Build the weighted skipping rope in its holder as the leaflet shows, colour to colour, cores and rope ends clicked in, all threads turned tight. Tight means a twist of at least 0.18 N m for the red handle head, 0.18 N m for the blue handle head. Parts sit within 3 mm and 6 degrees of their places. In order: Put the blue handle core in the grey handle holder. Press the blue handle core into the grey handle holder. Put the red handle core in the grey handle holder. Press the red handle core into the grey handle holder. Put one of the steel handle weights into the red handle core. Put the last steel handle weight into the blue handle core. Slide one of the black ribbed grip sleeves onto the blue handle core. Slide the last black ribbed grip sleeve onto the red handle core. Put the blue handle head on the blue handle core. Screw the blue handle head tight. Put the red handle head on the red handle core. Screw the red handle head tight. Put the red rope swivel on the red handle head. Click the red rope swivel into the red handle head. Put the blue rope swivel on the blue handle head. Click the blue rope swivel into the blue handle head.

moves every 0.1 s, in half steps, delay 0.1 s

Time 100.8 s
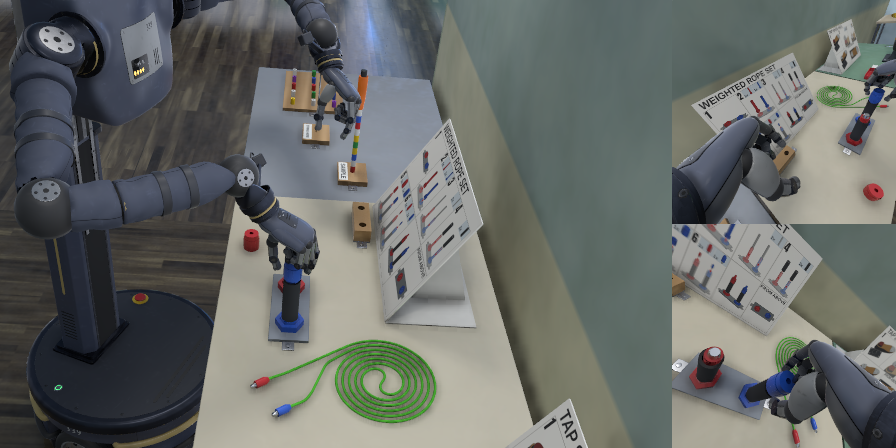C534 R500711521500600499599500510026t515518624i515575625m507544573r490541564l479539559e403658484 L517690619476588459414500551032t514486624i515421626m506457574r490460566l478461560e481638727

R501498498502420501500
R500500500502418499500
R502498501501416498500
R500498500500410500500
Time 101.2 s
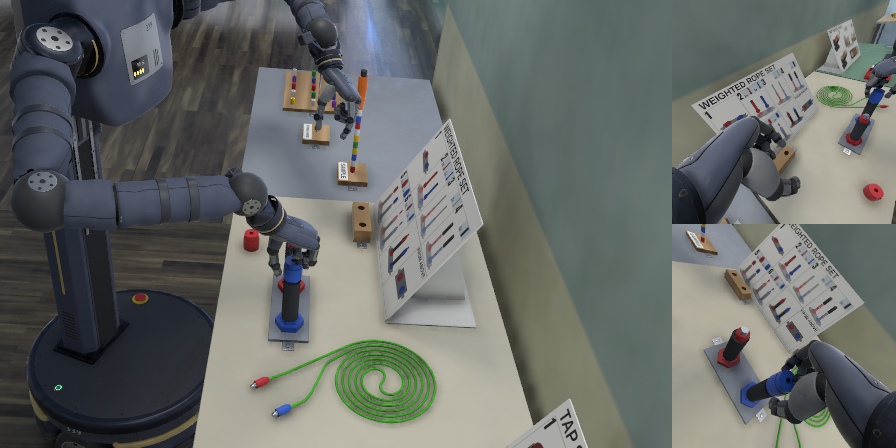C534 R500711521500600500581500558026t515518624i515576626m506544574r490541566l479539559e407657484 L517690619476588459414501551032t514486624i515421626m506457574r490460566l478461560e481638727

R499500502500404500500
R501500502502398501500
R502500501502394501500
R500498500500392500500e597488549
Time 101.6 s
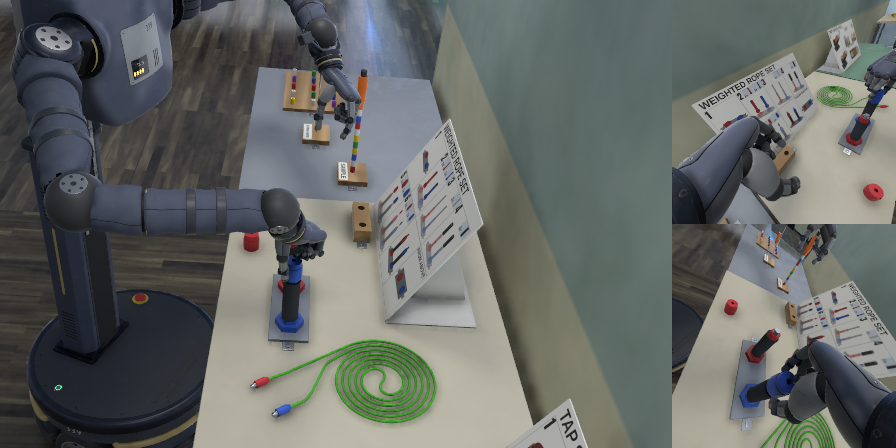C534 R500711521500600500524500597026t515518624i515576626m506544574r490541566l479539559e422659491 L517690619476588459414501551032t514486624i515421626m506457574r490460566l478461560e481638727

R500500500498392499500
R500498500498392499500e594472560
R500500500498394501500
R501498498498394501500
